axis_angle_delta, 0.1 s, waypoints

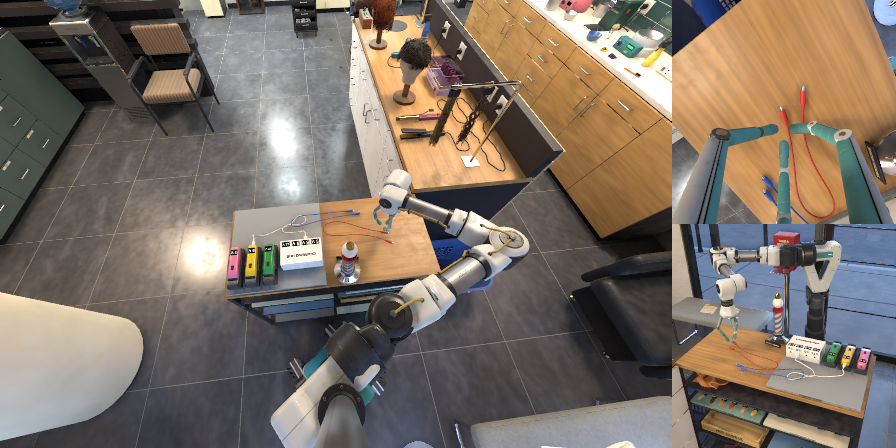R 306 -579 70, 0 0 -100, 14 99 0, 21, tips 0 -17 199, 15 9 200, -15 8 200. Base. Head -42 60. Camera 47 -57 1026, 37 -33 -87, -67 -74 0

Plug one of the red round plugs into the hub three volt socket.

position: 0.0 0.0 -4.5; rotation: 0.30 0.18 -0.94 0.1; gripper: 3.0; thumb: 0.0 -0.4 0.0; index: 0.3 0.1 0.0; middle: -0.3 0.2 0.0
base: 0.0 0.0 0.0
head: 0.1 0.0
